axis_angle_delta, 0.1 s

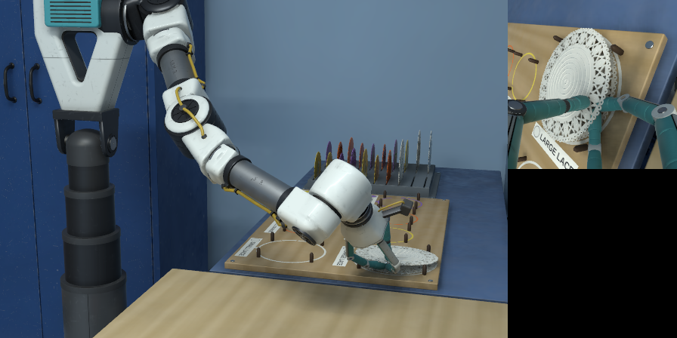R -208 -749 814, 72 -20 -66, -64 17 -75, 6, tips 0 -10 199, 6 7 199, -6 7 199. Base. Camera -1578 -878 1300, 94 27 -22, 28 -96 0

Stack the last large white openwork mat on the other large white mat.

position: 0.0 0.0 0.0; rotation: 0.14 0.96 -0.23 0.2; gripper: 1.8; thumb: 0.0 -0.7 0.1; index: 0.9 0.2 -0.1; middle: -0.8 0.2 0.0
base: 0.0 0.0 0.0
